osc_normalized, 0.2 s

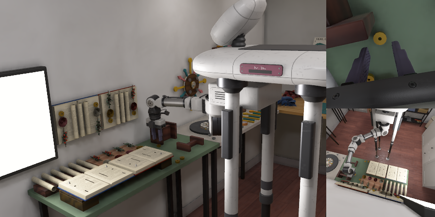R 831 -257 59, 0 -7 -100, -100 0 0, 37. Base. Camera -456 1153 723, 64 -73 -25, -76 -65 -5

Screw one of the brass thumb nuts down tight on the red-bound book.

[0.005, -0.011, -0.116, 0.000, 0.000, 0.000, 0.33, 0.000, 0.000, 0.000]
